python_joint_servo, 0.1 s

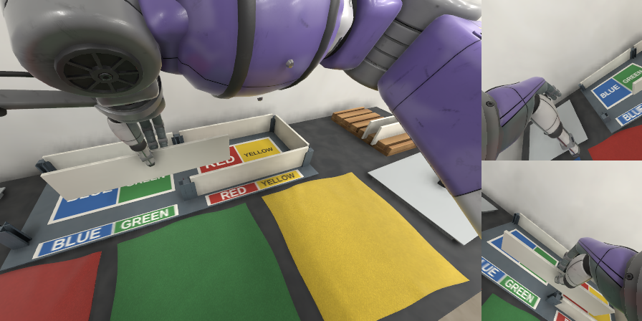R joints 144 21 -85 118 68 -94 90, 487 35 138, 7 0 -100, 99 10 7, 1, tips 15 39 125, 22 55 126, 4 54 125, -12 53 121. L joints 125 78 -45 112 86 -99 30, 470 361 227, 0 0 -100, -100 0 0, 96, tips 15 12 123, 21 -106 124, 4 -106 125, -12 -107 122. Torso joints 246. Base. Head -20 41. Camera 212 -28 335, 71 -26 -66, -34 -94 0
right.servo_j([2.515, 0.373, -1.476, 2.066, 1.193, -1.637, 1.576])
right.gripper.move(0.001)
right.move_thumb(0.015, 0.039, 0.125)
right.move_index(0.022, 0.055, 0.126)
right.move_middle(0.004, 0.054, 0.125)
right.move_ring(-0.012, 0.053, 0.121)
left.servo_j([2.187, 1.363, -0.782, 1.950, 1.493, -1.729, 0.527])
left.gripper.move(0.096)
left.move_thumb(0.015, 0.012, 0.123)
left.move_index(0.021, -0.106, 0.124)
left.move_middle(0.004, -0.106, 0.125)
left.move_ring(-0.012, -0.107, 0.122)
torso.move(0.246)
base.move(0.000, 0.000, 0.000)
head.move(-0.349, 0.720)

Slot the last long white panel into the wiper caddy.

right.servo_j([2.515, 0.375, -1.475, 2.067, 1.194, -1.637, 1.575])
right.gripper.move(0.000)
right.move_thumb(0.015, 0.061, 0.116)
right.move_index(0.020, 0.042, 0.121)
right.move_middle(0.005, 0.051, 0.123)
right.move_ring(-0.012, 0.049, 0.120)
left.servo_j([2.188, 1.362, -0.782, 1.951, 1.493, -1.731, 0.529])
base.move(0.000, 0.031, 0.000)
